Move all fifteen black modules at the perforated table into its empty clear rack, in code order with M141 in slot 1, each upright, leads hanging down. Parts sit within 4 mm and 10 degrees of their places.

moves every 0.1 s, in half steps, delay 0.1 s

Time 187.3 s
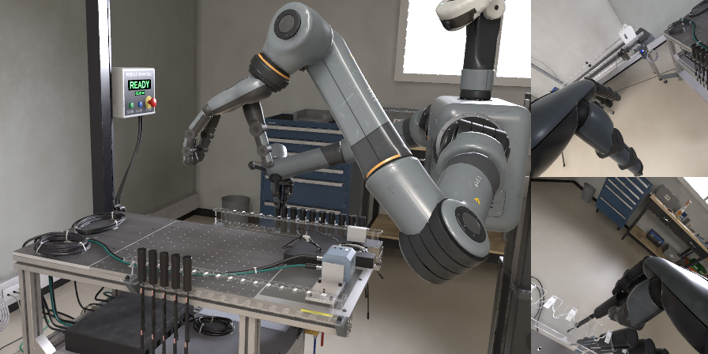C512 R515627724497600502534500594017t516529623i525564625m506562624r486543557e586559655 L488539463500600500598500478096t517513622i529394623m506393625r482393621e560557421

R493498480498500499500
R491498473
R489498471
R491500473
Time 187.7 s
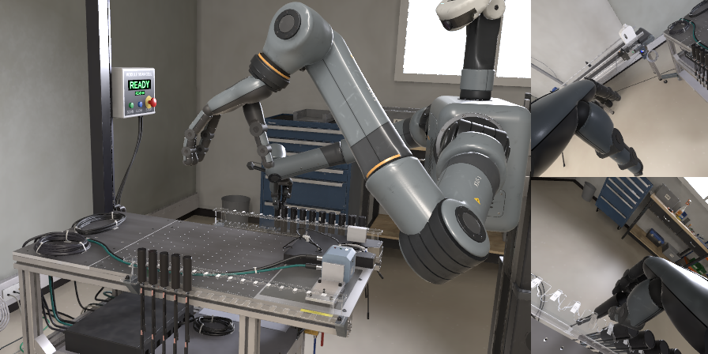C512 R513627719497600501534500594017t516529623i525564625m506562624r486543557e587559655 L488539463500600500598500478096t517513622i529394623m506393625r482393621e560557421

R492500474
R495504481
R497506490
hold
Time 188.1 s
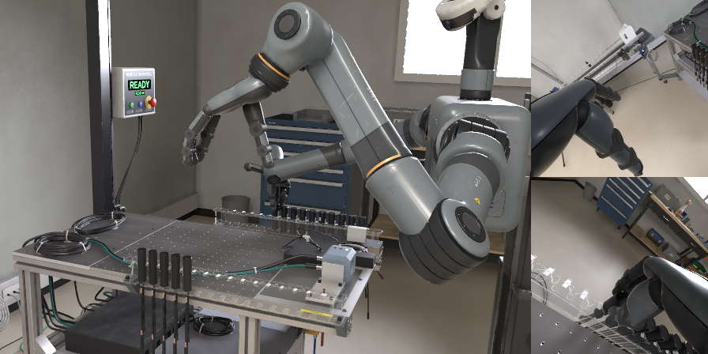C512 R511627714497600501534500594017t516529623i525564625m506562624r486543557e587560655 L488539463500600500598500478096t517513622i529394623m506393625r482393621e560557421

hold
R500500500
hold
hold
